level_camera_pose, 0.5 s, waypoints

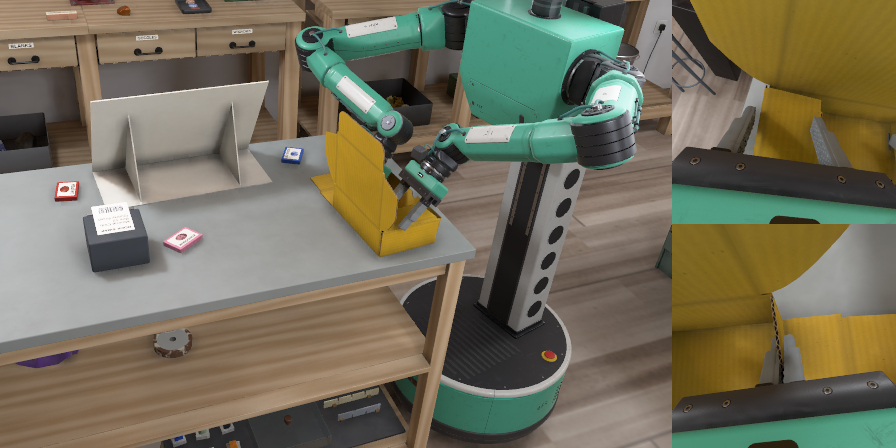R 92 942 1536, -52 79 -33, -53 0 85, 2. L 196 876 1358, -58 76 -29, -46 -1 89, 65. Base. Camera 1823, 4 56 83, 100 -7 0
R523736634448579467447500585002 L549719590442576471454499589065 B500500500

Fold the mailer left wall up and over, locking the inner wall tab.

R523736634446578467447500585000 L550730587443576470454500589064
